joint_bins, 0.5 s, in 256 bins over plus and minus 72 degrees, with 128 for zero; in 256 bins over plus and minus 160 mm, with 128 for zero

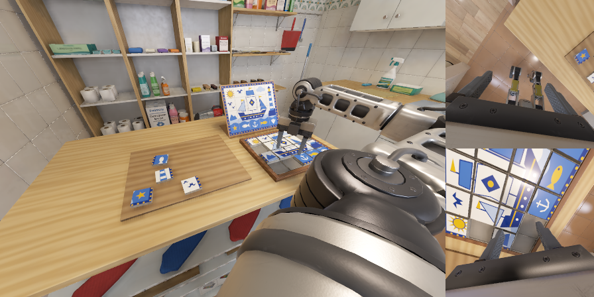R joints 93 122 -87 107 -90 96 71, 181 -579 66, 0 -1 -100, -100 -7 0, 66. L joints 128 39 -98 104 -58 99 -114, 377 145 246, 0 0 -100, 0 -100 0, 110. Torso joints 378. Base. Head -52 36. Camera 94 -69 388, 50 -64 -58, -78 -62 0

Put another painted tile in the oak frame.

129 97 125 148 131 127 109 153 128 128 128 128 128 128 128 255 129 128 128 128 128 128
